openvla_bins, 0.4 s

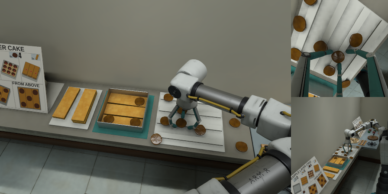R 159 112 932, 2 64 76, -15 76 -63, 53, tips 0 -33 199, 28 16 199, -29 17 199. Base. Camera 1610, -2 -64 -77

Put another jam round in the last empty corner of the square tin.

128 129 127 128 128 128 43 128 131 128 124 126 128 132 125 127 128 128 128
